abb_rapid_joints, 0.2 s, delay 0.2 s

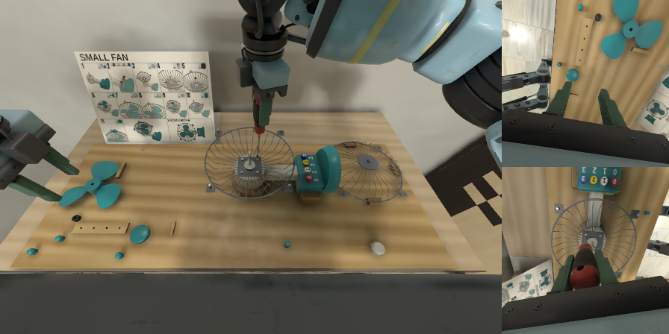R joints 130 13 -83 84 -82 100 -36, 522 -21 262, 1 0 -100, -95 -30 -1, 32. L joints 105 77 -56 130 100 -107 -37, 370 353 227, -1 0 -100, 100 -1 -1, 46. Torso joints 363. Base. Head 0 55. Camera 202 0 514, 58 0 -82, 0 -100 0
T_ROB_R: MoveAbsJ [130.0,13.0,-83.3,83.5,-81.9,99.9,-35.7], vmax, fine, tool0;
T_ROB_R: g_MoveTo 32.4;
T_ROB_L: MoveAbsJ [104.8,76.9,-56.4,130.0,99.7,-106.6,-36.8], vmax, fine, tool0;
T_ROB_L: g_MoveTo 45.7;
Set_torso [363.2];
Set_base [0.0,0.0,0.0];
Set_head [0.1,54.7];

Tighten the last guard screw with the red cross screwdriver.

T_ROB_R: MoveAbsJ [128.2,12.8,-81.1,83.6,-83.9,101.0,-90.1], vmax, fine, tool0;
T_ROB_R: g_MoveTo 0.0;
T_ROB_L: MoveAbsJ [104.6,76.9,-56.5,130.1,99.6,-106.5,-36.9], vmax, fine, tool0;
Set_torso [364.1];
